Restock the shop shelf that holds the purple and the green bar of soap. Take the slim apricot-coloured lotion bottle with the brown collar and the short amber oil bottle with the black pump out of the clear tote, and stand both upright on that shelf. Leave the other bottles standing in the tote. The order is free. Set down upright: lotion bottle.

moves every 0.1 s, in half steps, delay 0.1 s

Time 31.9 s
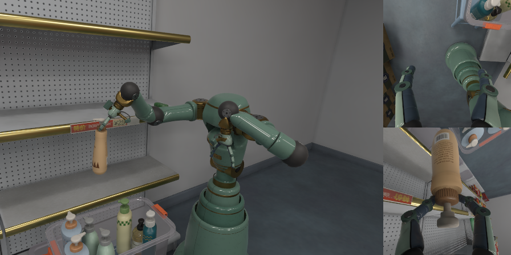C516 R424573487440580497505500400025t500481596i500517597e465573538 L535589459500600500434500575083t500550596i500451597e591574449

R475412564499514514500e484448527
R473414566499514516500e483446537
R469420570501514516500e485444545
R467428575501514514500e487452541
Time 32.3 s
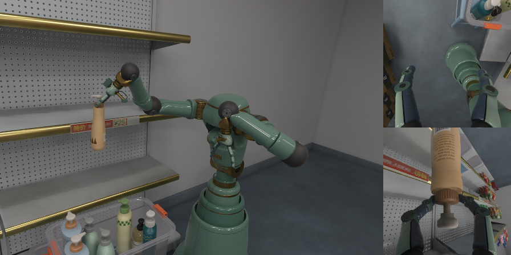C516 R416552502431572505493500400025t500481596i500517597e461562547 L535589459500600500434500575083t500550596i500451597e591574449

R464440579501512512500e487466541
R462452581501512508500
R460462583500510502500
R458472585500508500500
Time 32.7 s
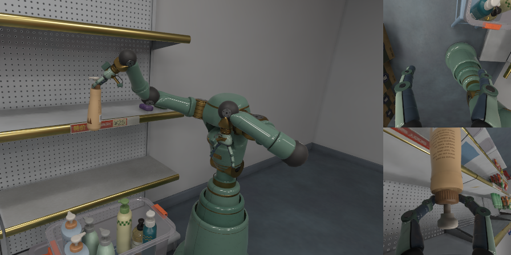C516 R409542517427568511485500401025t500481596i500517597e458556556 L535589459500600500434500575083t500550596i500451597e591573450

R456484585500506498500
R456492585498506498500
R460496581498506498500
R465498573500506498500
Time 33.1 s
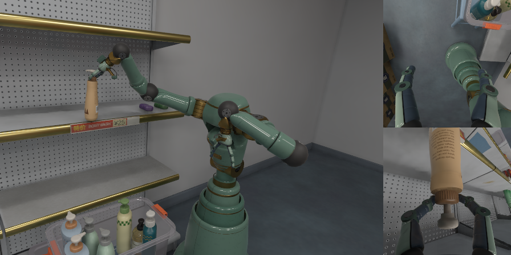C516 R399540536429569514480500402025t500481596i500517597e456555566 L535589459500600500434500575083t500550596i500451597e591573450

R470498562500504498500
R476500554500504498500
R481502541
R486504531500502500500
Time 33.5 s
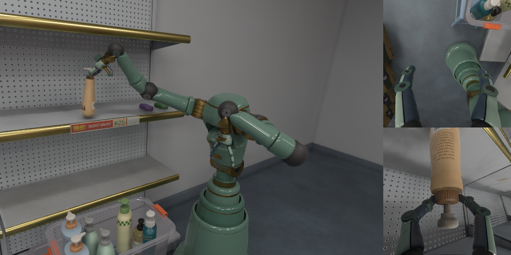C516 R392540548431571516477500403025t500481596i500517597e455555572 L535589459500600500434500575083t500550596i500451597e591573450

R493508521500502500500
R499512510
R502516504
R502514502
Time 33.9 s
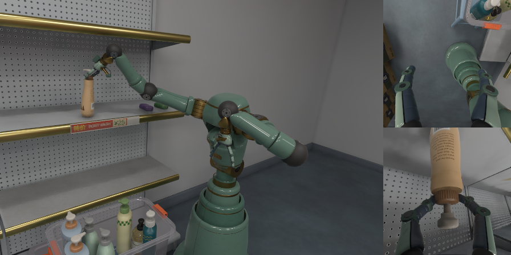C516 R390543552431571517476500403025t500481596i500517597e454557574 L535589459500600500434500575083t500550596i500451597e591573449

R498508502
R490508505
R490508505
hold
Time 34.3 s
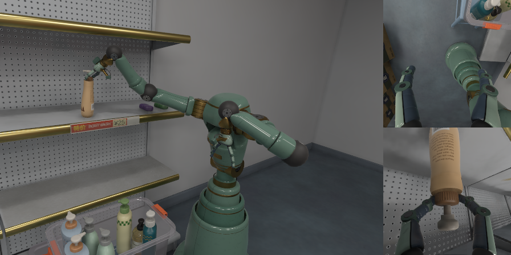C516 R389544552431570517476500403025t500481596i500517597e454557574 L535589459500600500434500575083t500550596i500451597e591573449

hold
L500498502
R498506502
R494506502
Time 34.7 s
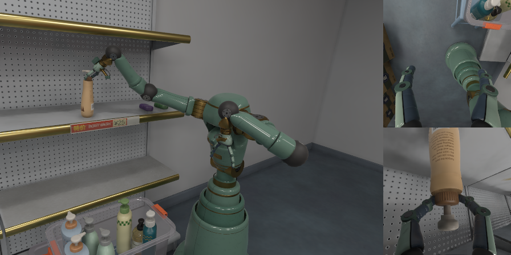C516 R389544552431570517476500403025t500481596i500517597e454557574 L535589459500600500434500575083t500550596i500451597e591573449

R490504505
R490502505
R490502505t500513496i500482494
Rt500504499i500494499
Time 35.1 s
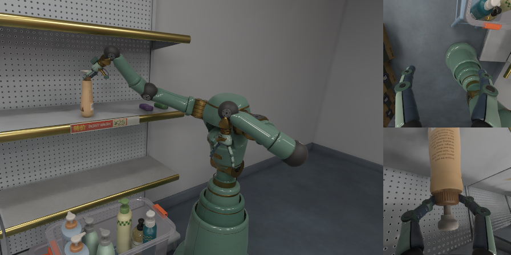C516 R387544553431570517476500403025t500481596i500517597e455556573 L535589459500600500434500575083t500550596i500451597e591573449

Rt500499500i500501500
Rt500497500i500503500
Rt500495500i500505500
Rt500486500i500515500
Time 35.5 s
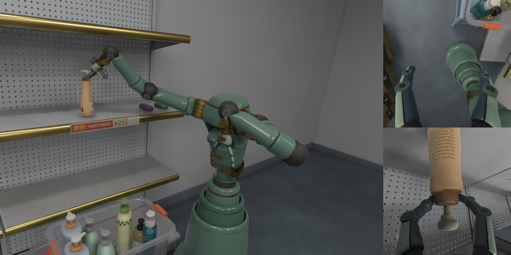C516 R386544553431571517476500403030t500479596i500520597e455556573 L535589459500600500434500575083t500550596i500451597e591573449

Rt500488500
Rt500493500i500509500
hold
hold
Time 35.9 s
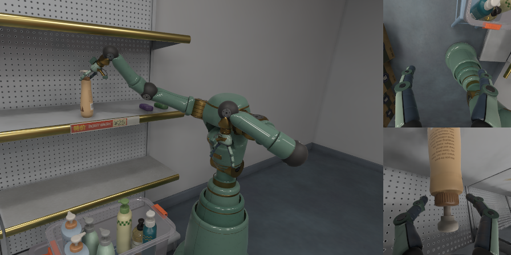C516 R386544553431571517476500403055t500467597i500532597e455556573 L535589459500600500434500575083t500550596i500451597e591573449

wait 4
R504500500
hold
hold
hold
R520498499t500501500i500499500
R538494493
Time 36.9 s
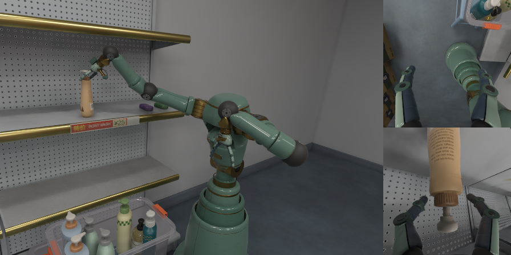C516 R387544553431571517476500403055t500467597i500532597e454557573 L535589459500600500434500575083t500550596i500451597e591573449

R557492488
R569490479498498500500e498502522
R566490471498488496500e505482536
R558496466499478492500e506476528
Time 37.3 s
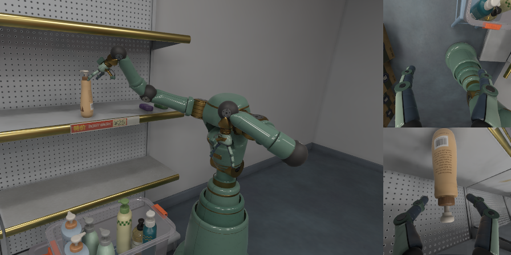C516 R399543548431571515478500402053t500468597i500532597e454557579 L535589459500600500434500575083t500550596i500451597e591574449

R551500458499470490500e505484512
R547500451499466490500e502492494
R544502449499464490500e501494490
R542504449501462488500e503490492
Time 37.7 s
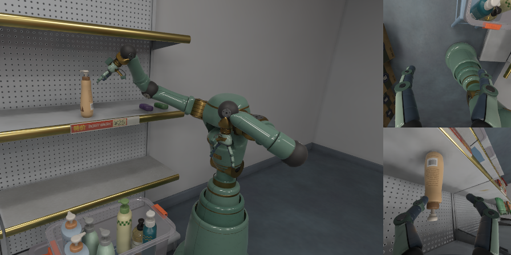C516 R409543538434576500501500400053t500468597i500532597e455554580 L535589459500600500434500575083t500550596i500451597e591574449

R541506451501462488500e503488492
R541510451501464490500e504488494
R541514451501464490500e506484500
R539516453503464490500e506486498
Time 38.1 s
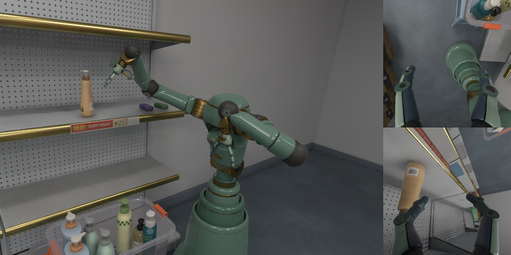C516 R418545527443581484528500404053t500468597i500532597e456551580 L535589459500600500434500575083t500550596i500451597e591574449

R537520453503464492500
R537524453503464492500
R537528455505464490500
R535532455507464491500
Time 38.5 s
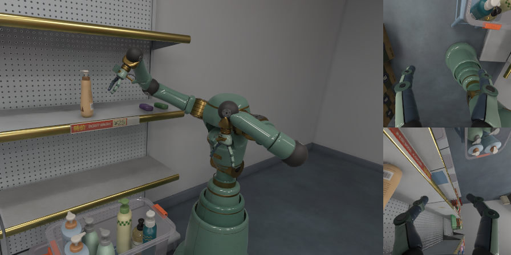C516 R426550516455585472553500415053t500468597i500532597e456552576 L535589459500600500434500575083t500550596i500451597e590574449

R533536458505464492500
R533538458505464492500
R533540460508464493500
R533540460508464493500
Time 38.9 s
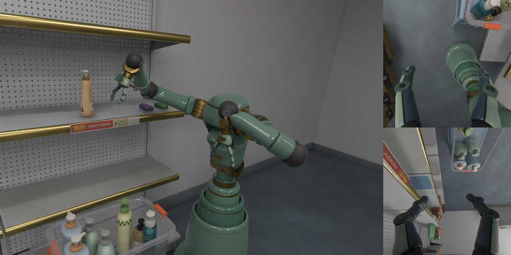C516 R434560505471589466576500435053t500468597i500532597e455556571 L535589459500600500434500575083t500550596i500451597e591574449

R531542462508464493500
R531544464510464495500
R530546466510464495500
R530548468510464495500
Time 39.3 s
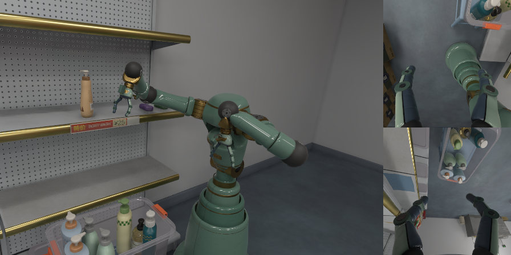C516 R441570496484593466591500458053t500468597i500532597e455561565 L535589459500600500434500575083t500550596i500451597e591574449

R528548472510464497500e502518474
R528550474510464497500e502514476
R528552478510464497500e504522474
R525552478510464499500e504524476
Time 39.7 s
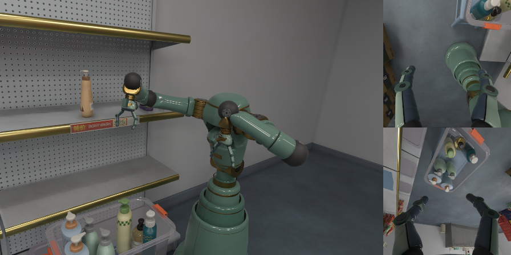C516 R447581490495596471599500484053t500468597i500532597e455565560 L535589459500600500434500575083t500550596i500451597e591574449

R525554480510464499500 Le494502498
R525556484510464499500
R525556486510464499500
R523560488510464501500
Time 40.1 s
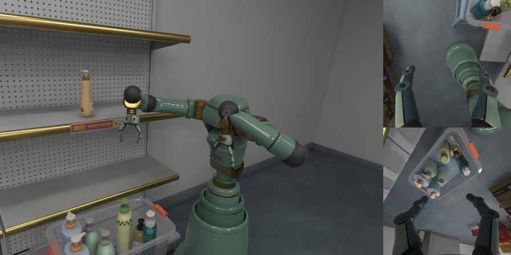C516 R452592486502597477600500508053t500468597i500532597e456570556 L535589459500600500434500575083t500550596i500451597e591574449

R523560490510464503500
R522562494510464503500
R522564496508464503500
R522564496508464503500
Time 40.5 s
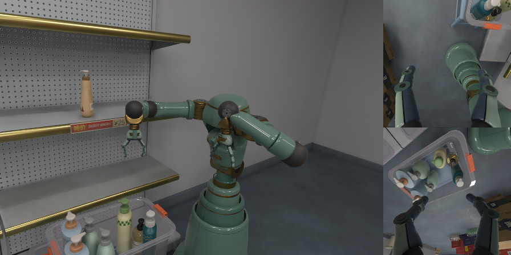C516 R456605484505599486594500535053t500468597i500532597e457576552 L535589459500600500434500575083t500550596i500451597e591574449

R522564496508464505500
R522564498508464505500
R522564498508466505500
R522564496509466507500
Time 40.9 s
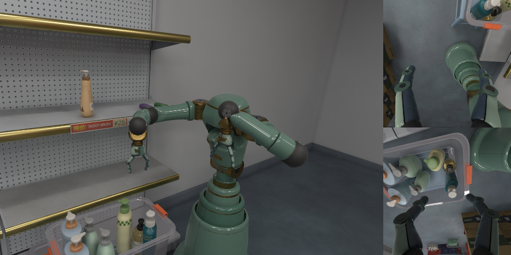C516 R461620483505600494581500559053t500468597i500532597e460582548 L535589459500600500434500575083t500550596i500451597e591574449

R518558497507468508500
R516550499504472506500
R512534501504480504500
R508520501502488504500
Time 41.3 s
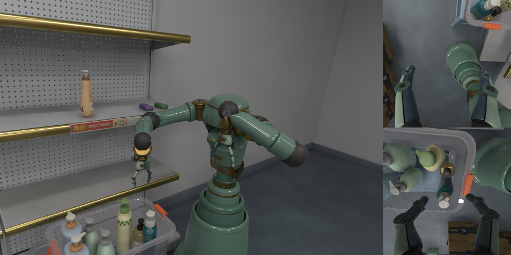C516 R465632482501600499566500575053t500468597i500532597e462587545 L535589459500600500434500575083t500550596i500451597e591574449

R504508502500494502500
hold
hold
hold
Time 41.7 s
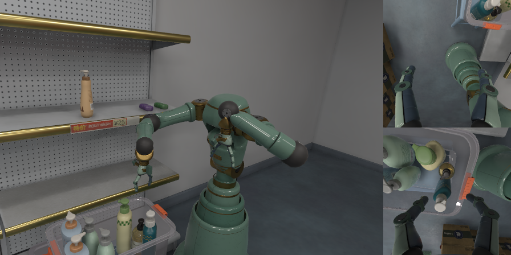C516 R465634481500600500563500578053t500468597i500532597e462587545 L535589459500600500434500575083t500550596i500451597e591574449

hold
hold
R498498504
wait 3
R500504502e508522495 L500504502
R500518502e510550497 L500518502e496518498
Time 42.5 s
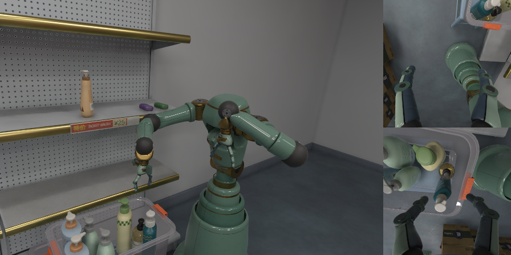C516 R465634482500600500563500578053t500468597i500532597e463589545 L535589459500600500434500575083t500550596i500451597e591574449

R500532504e508568495 L500530502e494532496
R500532502e506570496 L500532502e494536494
R500520502e508554495 L500522504e496526496
Re508530495
